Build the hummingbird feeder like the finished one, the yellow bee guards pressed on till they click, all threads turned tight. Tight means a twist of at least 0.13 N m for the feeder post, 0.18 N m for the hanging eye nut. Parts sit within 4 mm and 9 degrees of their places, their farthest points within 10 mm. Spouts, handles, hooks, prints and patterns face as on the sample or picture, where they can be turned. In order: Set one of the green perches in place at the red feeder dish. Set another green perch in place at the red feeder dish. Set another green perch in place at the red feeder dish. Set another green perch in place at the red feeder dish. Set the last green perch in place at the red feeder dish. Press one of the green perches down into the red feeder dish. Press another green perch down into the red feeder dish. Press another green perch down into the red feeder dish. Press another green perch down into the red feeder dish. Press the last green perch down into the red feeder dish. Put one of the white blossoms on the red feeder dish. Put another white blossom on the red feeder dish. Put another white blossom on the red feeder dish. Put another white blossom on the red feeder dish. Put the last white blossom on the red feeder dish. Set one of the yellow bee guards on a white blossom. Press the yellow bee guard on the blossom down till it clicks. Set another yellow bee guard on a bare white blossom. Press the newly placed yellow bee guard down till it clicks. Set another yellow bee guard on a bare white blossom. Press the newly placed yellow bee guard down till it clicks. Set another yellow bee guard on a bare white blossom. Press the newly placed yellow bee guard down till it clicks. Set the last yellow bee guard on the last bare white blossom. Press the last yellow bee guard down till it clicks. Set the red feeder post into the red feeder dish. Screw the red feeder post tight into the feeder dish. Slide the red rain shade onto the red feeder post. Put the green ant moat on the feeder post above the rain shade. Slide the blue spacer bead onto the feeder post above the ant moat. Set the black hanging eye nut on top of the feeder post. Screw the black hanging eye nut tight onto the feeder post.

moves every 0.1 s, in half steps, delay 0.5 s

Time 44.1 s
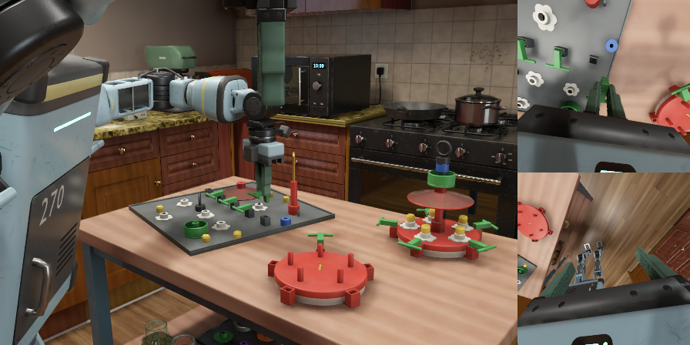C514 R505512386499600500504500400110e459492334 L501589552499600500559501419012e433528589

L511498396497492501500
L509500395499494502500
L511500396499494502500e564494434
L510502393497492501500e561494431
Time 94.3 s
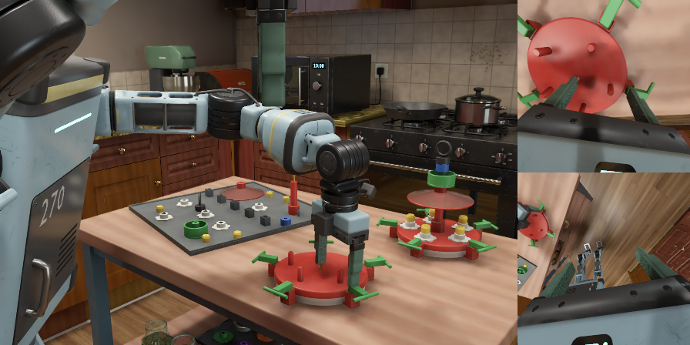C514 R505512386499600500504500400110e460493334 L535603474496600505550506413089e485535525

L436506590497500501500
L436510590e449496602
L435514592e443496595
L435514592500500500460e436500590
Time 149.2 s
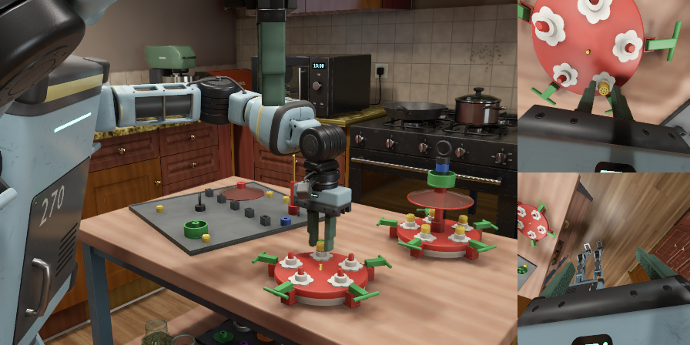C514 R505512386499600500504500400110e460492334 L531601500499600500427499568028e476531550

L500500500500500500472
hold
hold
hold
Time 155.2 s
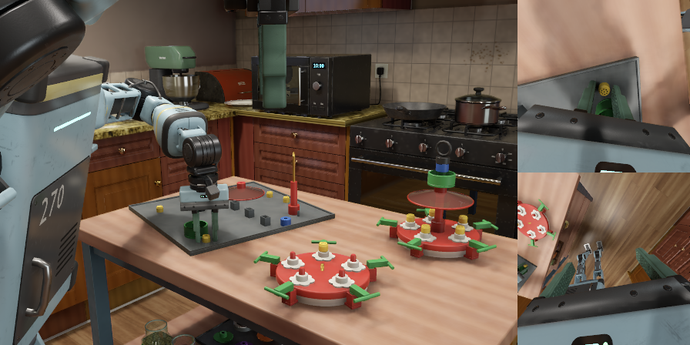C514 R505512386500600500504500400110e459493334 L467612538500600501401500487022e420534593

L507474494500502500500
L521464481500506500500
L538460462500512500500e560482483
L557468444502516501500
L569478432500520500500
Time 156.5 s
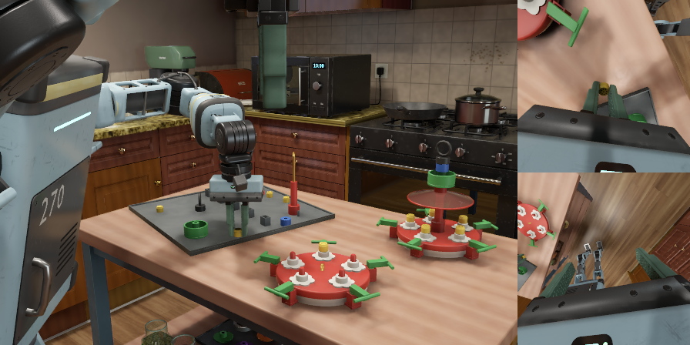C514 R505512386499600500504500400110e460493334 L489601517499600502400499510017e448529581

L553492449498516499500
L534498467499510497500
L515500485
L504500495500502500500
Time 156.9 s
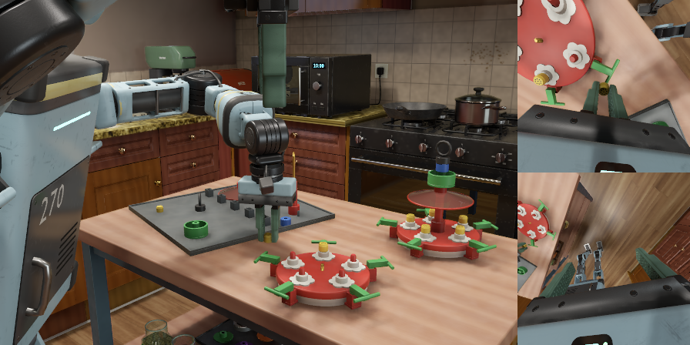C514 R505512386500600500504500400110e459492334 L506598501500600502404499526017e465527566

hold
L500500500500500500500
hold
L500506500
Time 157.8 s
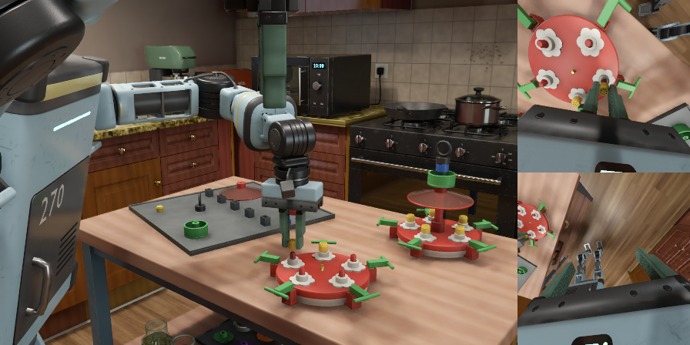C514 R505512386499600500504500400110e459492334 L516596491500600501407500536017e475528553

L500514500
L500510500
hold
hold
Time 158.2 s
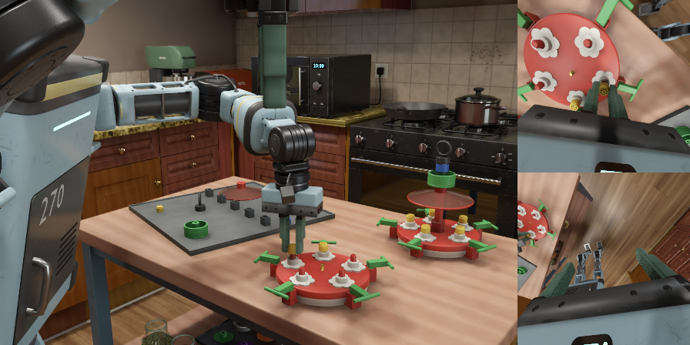C514 R505512386499600500504500400110e459492334 L516599491500600501407500536017e475530553

L499502502500500500511
hold
L500502500
hold
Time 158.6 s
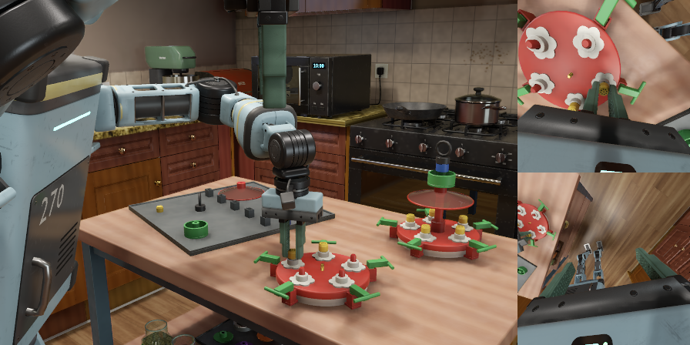C514 R505512386500600500504500400110e459492334 L516602491500600501407500536017e475531553

L500498500
L500488500e500486500
L500478500499500502500
L500478500
L500484500
L500492500
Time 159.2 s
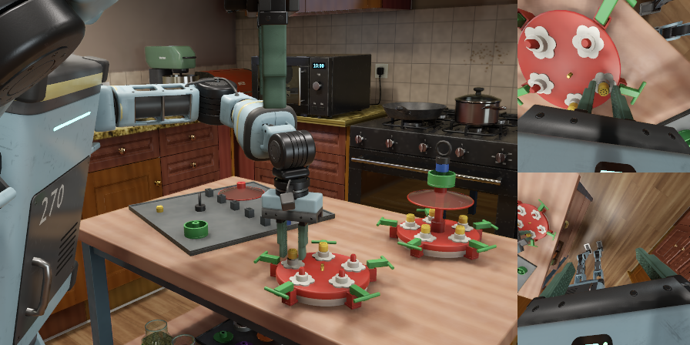C514 R505512386499600500504500400110e459492334 L516602491500600501407500536028e475531553

hold
L500500500
L500500500500500500472
hold
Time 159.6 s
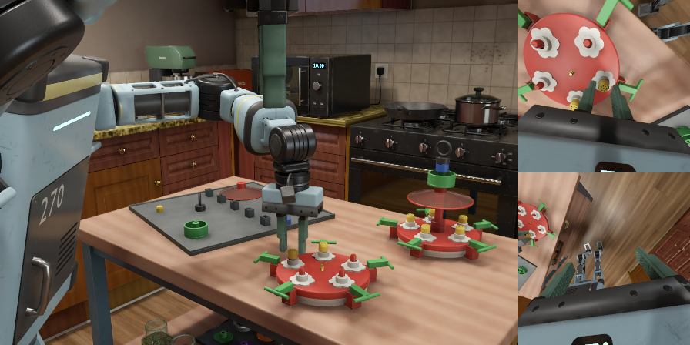C514 R505512386500600500504500400110e459492334 L516599491500600501407499536028e475529553

hold
hold
hold
hold
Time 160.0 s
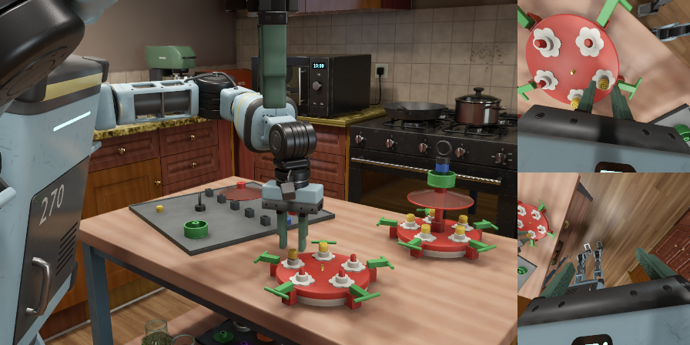C514 R505512386499600500504500400110e459492334 L516598491499600501407499536028e475528553

L500502500
L500504500
L500508500
L500508500
L500508500
hold
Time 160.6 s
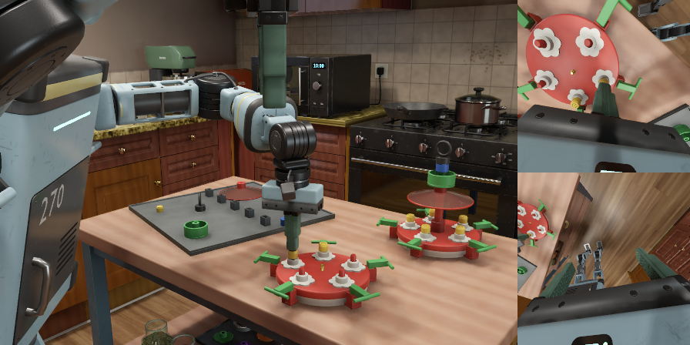C514 R505512386499600500504500400110e459492334 L516598491499600501407499536000e475528553

hold
L500514500
L500518500
L500522500
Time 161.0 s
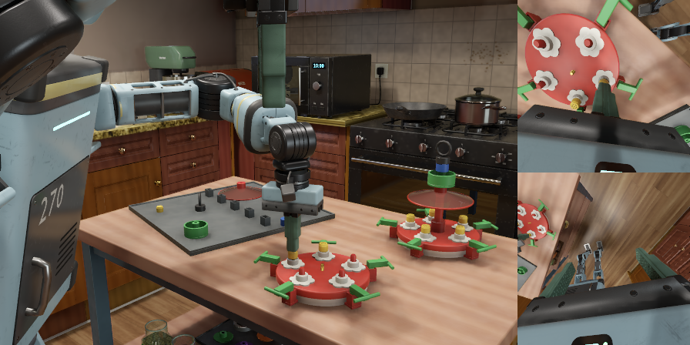C514 R505512386500600500504500400110e459492334 L516598491500600501407500536000e475529553

L500524500
hold
hold
hold
hold
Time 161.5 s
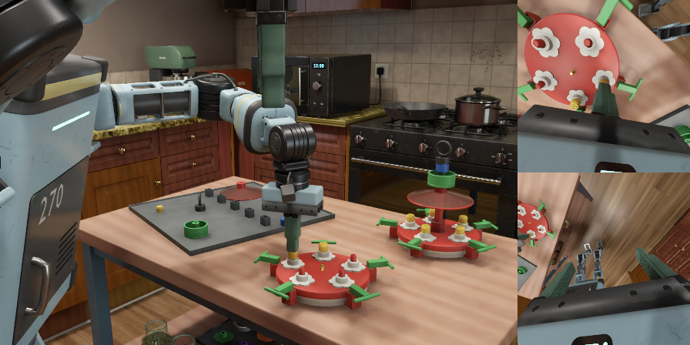C514 R505512386500600500504500400110e459492334 L516598491500600501407500536000e475529553

L500518500
L500514500
L500508500
L500500500
L499490502
L500476509
L500462529
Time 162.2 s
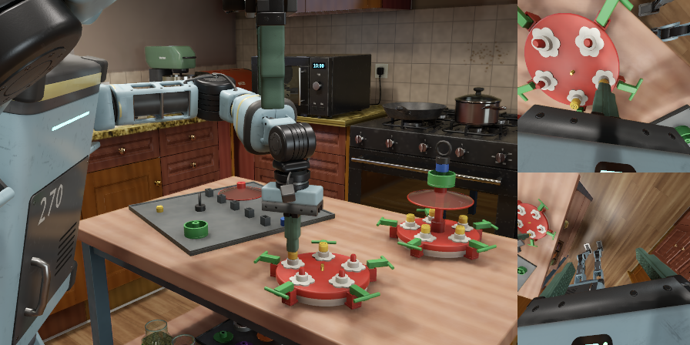C514 R505512386499600500504500400110e460493334 L516598491500600501407499536000e475529553

L501458553
L501460577500502500500e464476552
L502466595e454480559
L503470602500502500500e450488559
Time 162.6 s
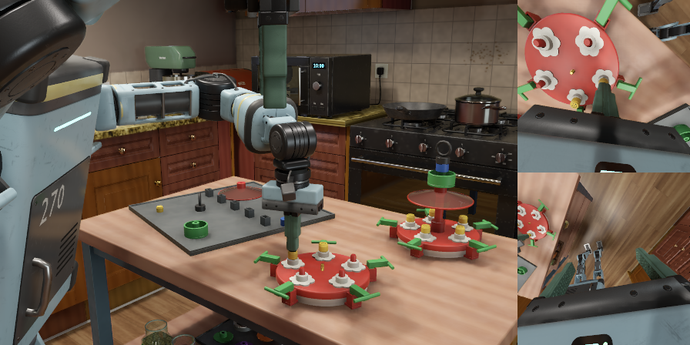C514 R505512386499600500504500400110e460493334 L516597491499600501407499536000e475529553

L503468602500502500500e451490553
L501472601e450494548
L502470604500502500533e449494545
L502470604500504500500e452494540
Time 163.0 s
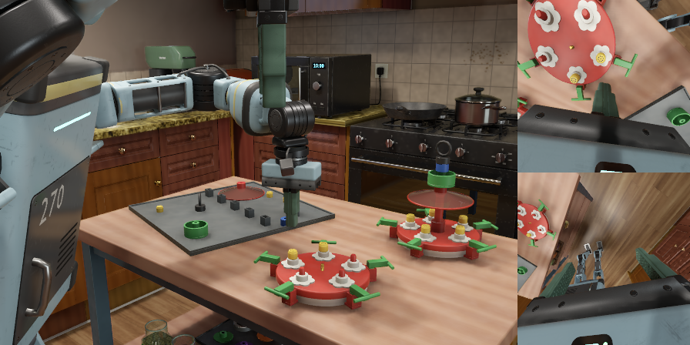C514 R505512386499600500504500400110e459492334 L516588504500600501407500537000e469525561

L502472604e457496533
L503470602
L503470602502502501500
L503470602
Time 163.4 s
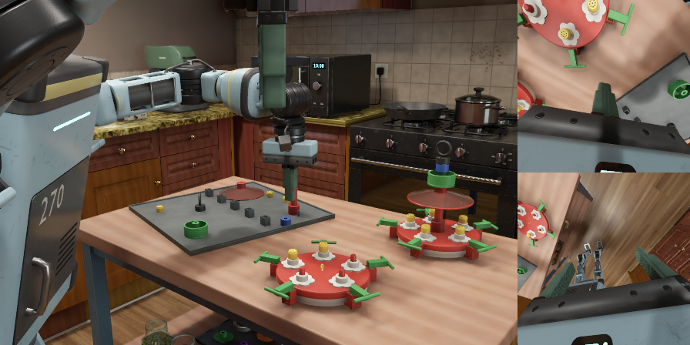C514 R505512386500600500504500400110e459492334 L516582526500600500408500538000e458522573

L503468602500502500500
L503470602500502500500
L503470602e486490507
L501476601503502499500e491490505
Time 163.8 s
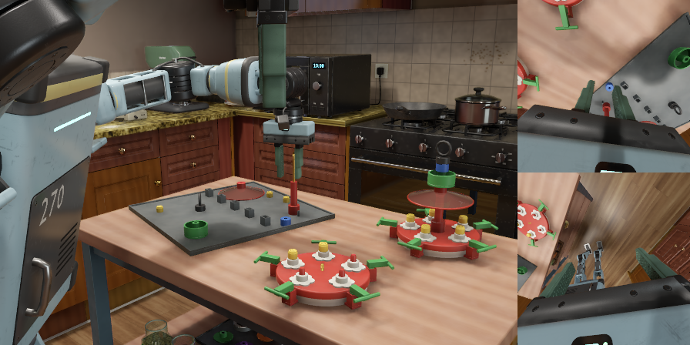C514 R505512386500600500504500400110e459493334 L516575548499600500408500540033e448521581

L501484601e492494503
L502510595500502500500
L502536584500502500500
L502566569502502501500
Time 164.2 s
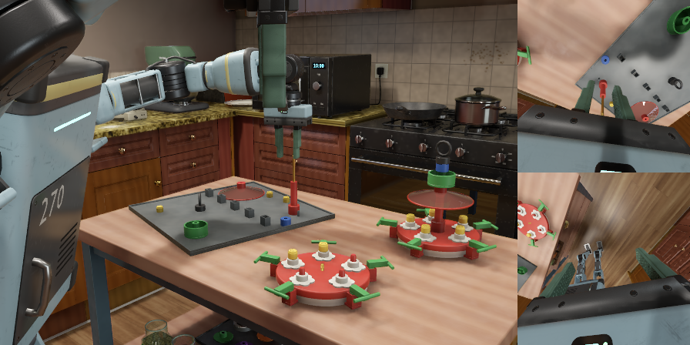C514 R505512386500600500504500400110e459493334 L517568570499600499409500541033e443521584

L502584555
L501594548
L501596548
L501592546501502498500
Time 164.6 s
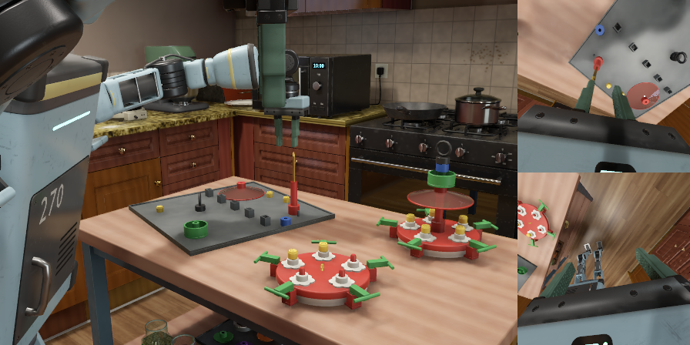C514 R505512386500600500504500400110e459492334 L517567591499600499410500543033e441520585

L502584540e523528488
L500564529
L500540515
L499520506
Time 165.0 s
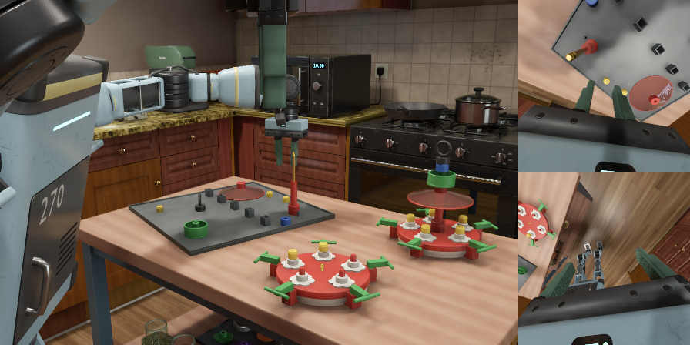C514 R505512386500600500504500400110e459492334 L517585603499600499410499543033e443527584

hold
hold
hold
L500522500
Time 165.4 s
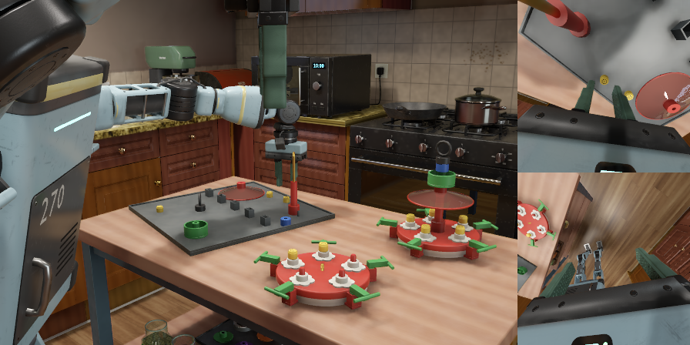C514 R505512386499600500504500400110e459493334 L517601611499600499410500544033e447533582

L501542498
L501540498
L502526501
L500516500
L500510500501500503500
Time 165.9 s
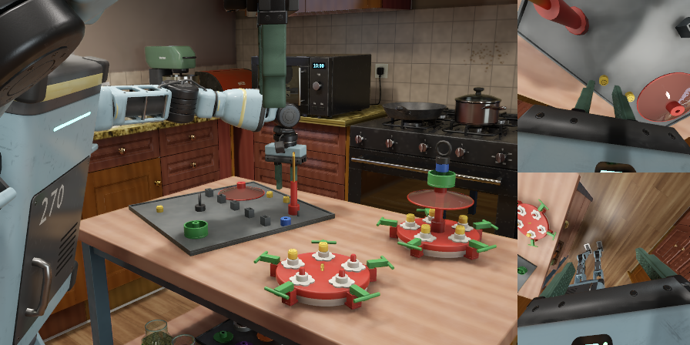C514 R505512386500600500504500400110e459492334 L517603611500600499410500544033e448534581

L500504500
L500502500500500500500
hold
L500500500500500500467
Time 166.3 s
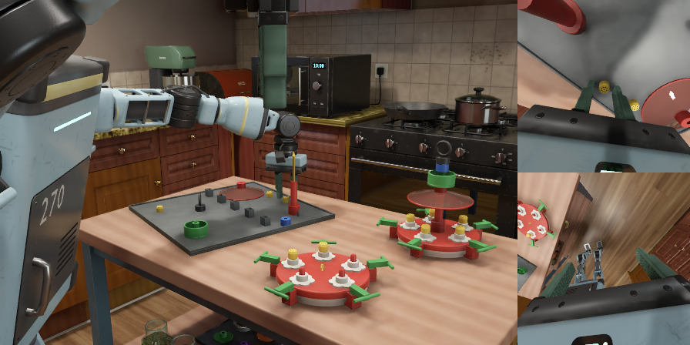C514 R505512386499600500504500400110e459493334 L517610611500600499410500544033e449538580

hold
hold
hold
hold
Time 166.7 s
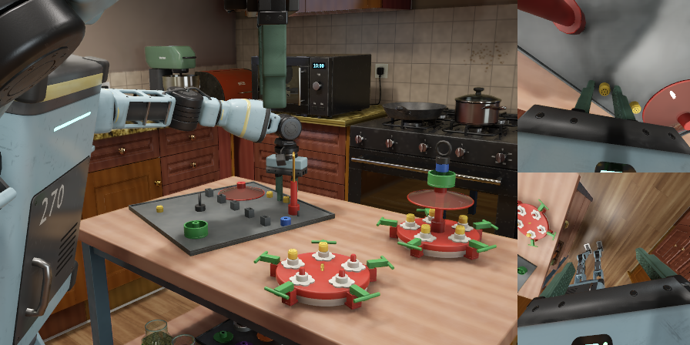C514 R505512386499600500504500400110e459493334 L517612611499600499410499544033e450539579

hold
L501486498
L501466494500502500500
L503438484500504500500
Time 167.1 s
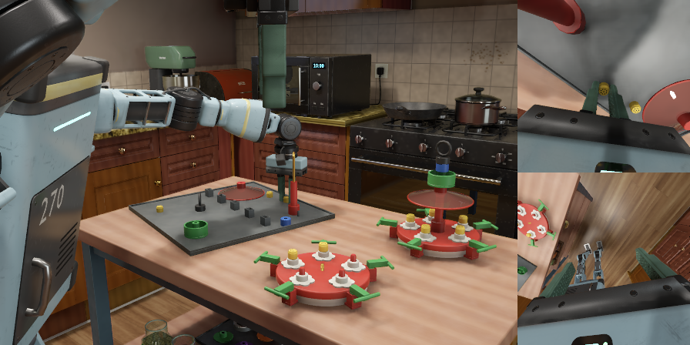C514 R505512386499600500504500400110e459493334 L517612611499600499410499544018e450539579

L506416472500506500500
L509402460500508500500e484452511
L509398454500508500500
L510398452499508502500
L511400450499510502500
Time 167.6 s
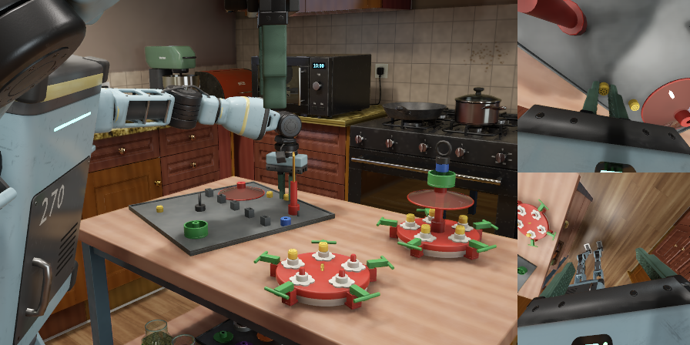C514 R505512386499600500504500400110e460493334 L518608610499600500411499545018e449537580

L512404448500510500500
L512412442500512500500
L514440428499514502500e515470487
L519472412499518502500
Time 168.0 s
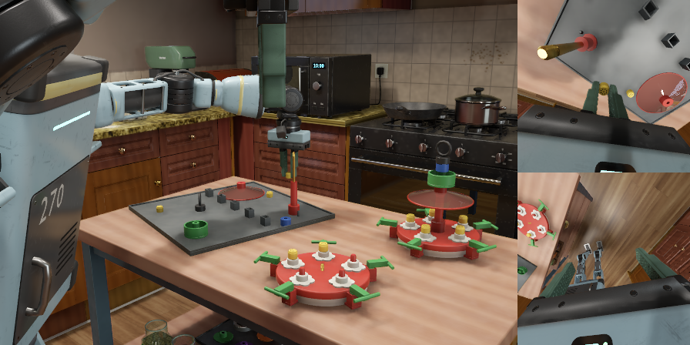C514 R505512386500600500504500400110e459492334 L519588603500600500413500549018e446528583

L521504402500520500500
L524524397498520499500
L523536394497520501500
L523536392498522499500e535506474
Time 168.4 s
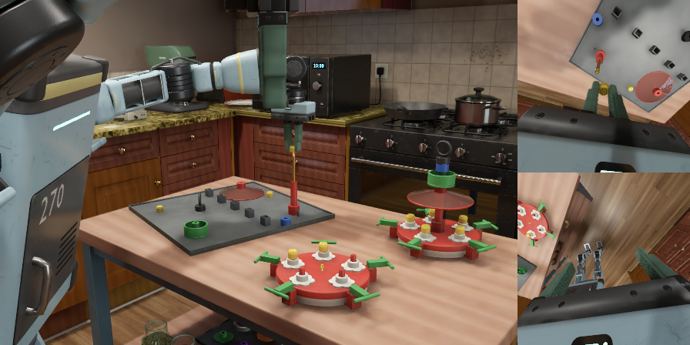C514 R505512386499600500504500400110e459492334 L522568591499600500417499556018e446521582

L523536394500522500500e535500470
L522536396500520500500
L522538396498520499500
L523538394498522499500
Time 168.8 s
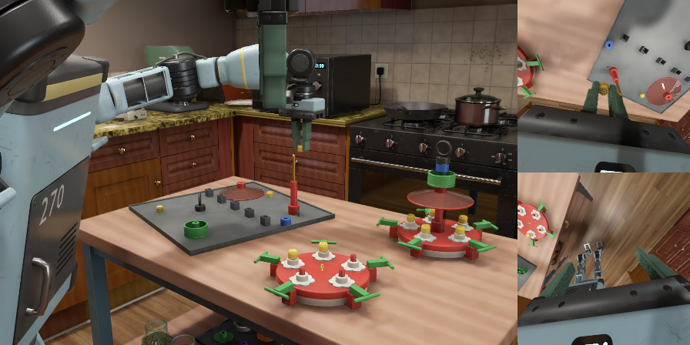C514 R505512386499600500504500400110e459492334 L526567571499600501426499567018e451519579

L522536396500522500500
L523536394500520500500e547510442
L523536394500520500500e547510438
L522536396500522500500e545514432
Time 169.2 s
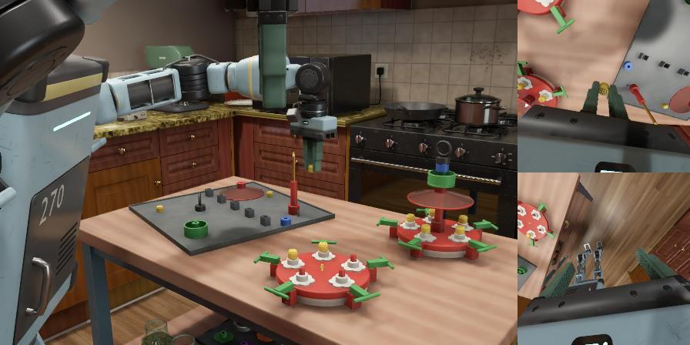C514 R505512386500600500504500400110e459492334 L531574549499600501437499578018e459520572

L522538396500522500500e542520429
L524534397499520497500e538518423
L521538398500520500500e534522419
L522532405500520500500e530520417
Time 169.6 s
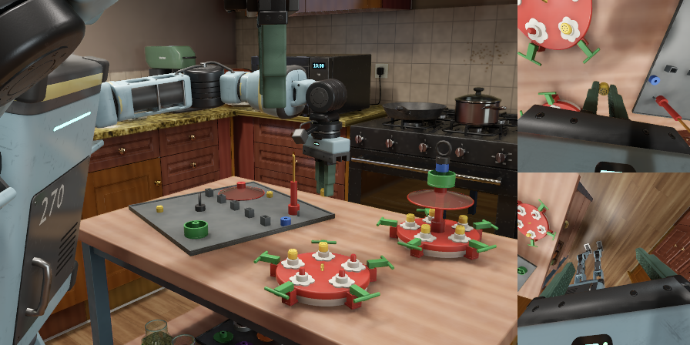C514 R505512386499600500504500400110e459492334 L536582526499600500450499587018e469524561

L515528426500514500500e520518435
L510514452499510497500
L505504478
hold
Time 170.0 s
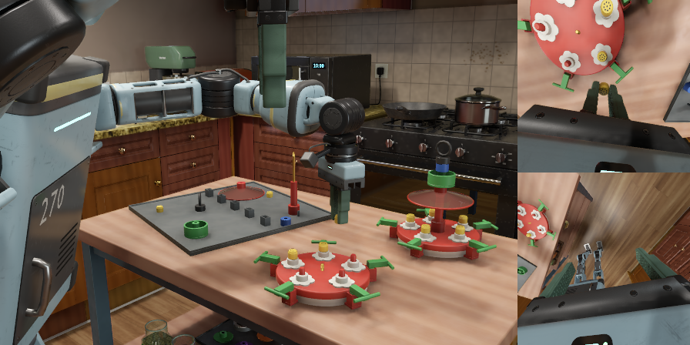C514 R505512386499600500504500400110e460493334 L541591504498600501465499594018e479527545

hold
L500500500
L500502500
L500506500
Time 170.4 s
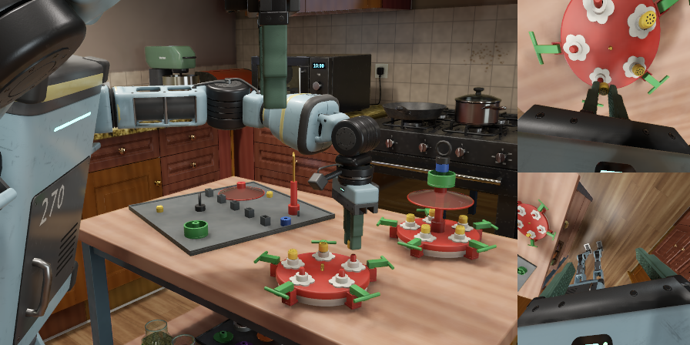C514 R505512386500600500504500400110e459492334 L545596487499600501476499597018e483531531

L500512500
L502514501
L502514501
L500514500
L498516499
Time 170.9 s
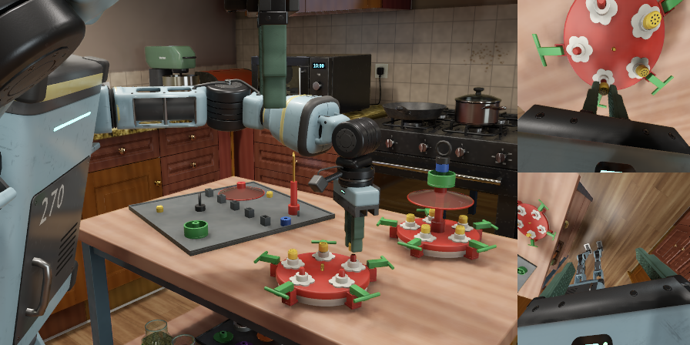C514 R505512386499600500504500400110e459492334 L545596486499600501476499597018e484531530

L500514500
L500510500
hold
hold
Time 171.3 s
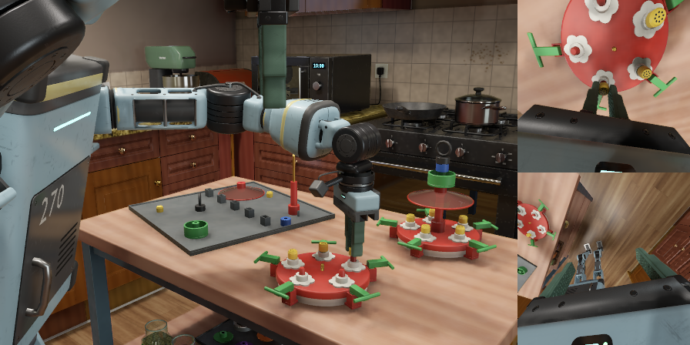C514 R505512386499600500504500400110e459493334 L545599487499600501476499597018e484533530

L500504500499500502510
hold
hold
hold
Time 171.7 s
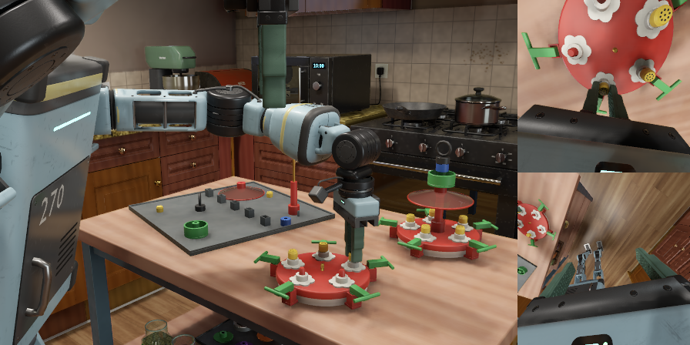C514 R505512386500600500504500400110e459492334 L545601486499600501476499597018e484534530

L499496502
L499488502
L500480500
L500478500
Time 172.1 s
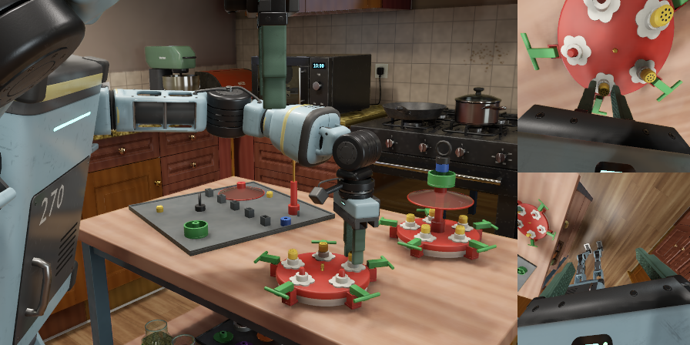C514 R505512386499600500504500400110e460493334 L545602486498600500476499597028e484535529

L500484500
hold
hold
L500500500500500500472
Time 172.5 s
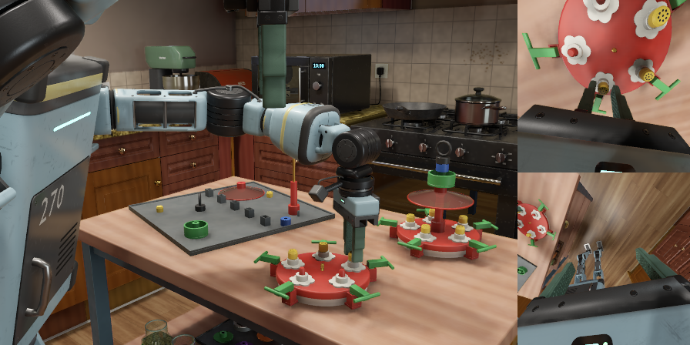C514 R505512386500600500504500400110e459493334 L545600487499600500476499597028e484534530

hold
hold
hold
hold
